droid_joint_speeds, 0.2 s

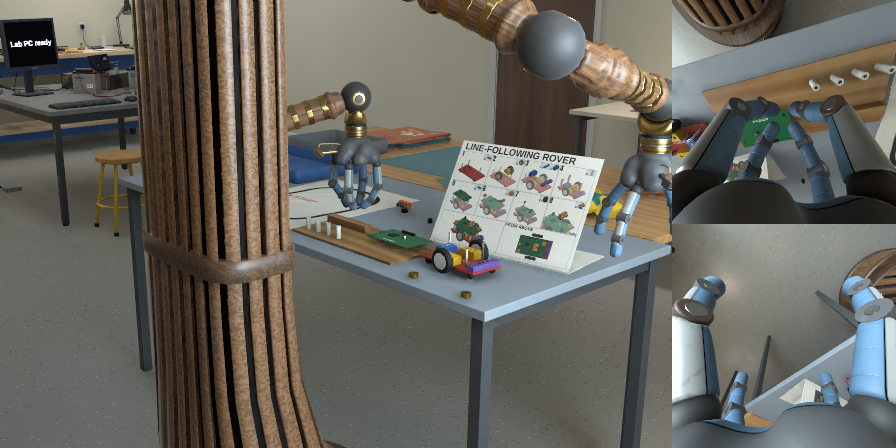R joints 91 70 -108 94 68 -75 -80, 514 -630 968, 0 0 -100, 0 100 0, 195, tips 0 -110 179, 109 0 179, 0 109 179, -109 0 179. L joints -73 -20 50 120 16 -106 -30, 437 183 903, 0 0 -100, -51 86 0, 27, tips 0 25 178, 22 0 178, 0 -22 178, -22 0 178. Torso joints 562. Base. Camera -1030 -1512 1467, 61 74 -27, 77 -64 -1

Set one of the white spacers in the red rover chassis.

[0.00, 0.00, 0.00, 0.00, 0.00, 0.00, 0.00, 0.00, 0.000, 0.000, 0.000, 0.000, 0.000, 0.000, 0.000, 0.000, 0.000, 0.000, 0.000, 0.000, 0.17, -0.10, -0.02, 0.01, 0.07, 0.07, 0.13, 0.85, 0.000, 0.000, 0.000, 0.000, 0.000, 0.000, 0.000, 0.000, 0.000, 0.000, 0.000, 0.000, -0.002, 0.000, 0.000, 0.00]
